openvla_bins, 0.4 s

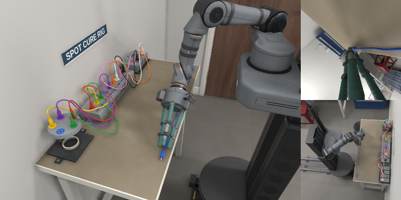R 49 152 780, -27 90 -34, 17 39 91, 24. Base. Camera 632, -1 -80 -61

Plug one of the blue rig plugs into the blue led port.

127 145 131 120 128 130 38 128 128 128
